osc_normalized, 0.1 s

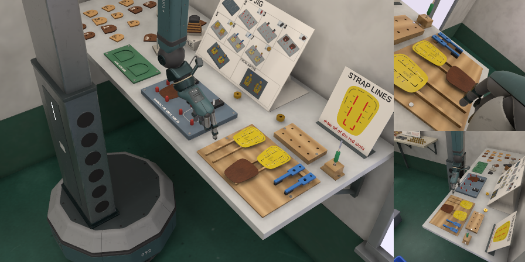R 140 -467 891, 11 -2 -99, -2 -100 2, 57, tips 15 -2 125, 15 96 126, 6 44 74. Base. Camera -506 -1285 1823, 44 59 -67, 81 -59 2

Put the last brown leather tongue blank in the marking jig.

[0.000, -0.145, 0.000, -0.002, 0.017, 0.014, -0.17, 0.000, 0.000, 0.000, 0.000, 0.000, 0.000, 0.000, 0.000, 0.000, 0.000, 0.000, 0.000]
